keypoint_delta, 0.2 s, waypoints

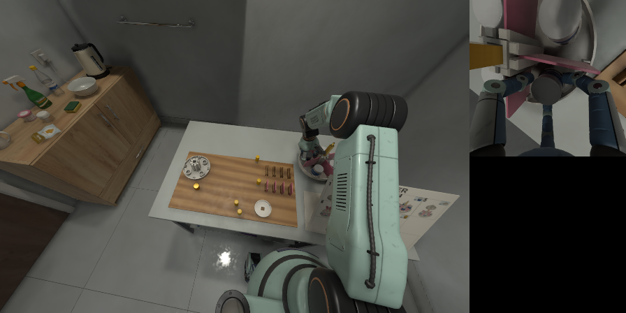R 403 716 490, 30 95 -5, -95 30 5, 51, tips 0 -34 147, 29 17 147, -29 16 147. Base. Camera 1559, 0 83 56, 100 0 0

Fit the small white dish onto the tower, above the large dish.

R500500500504498500496501500t500500500i501500500m500500500 B500500500
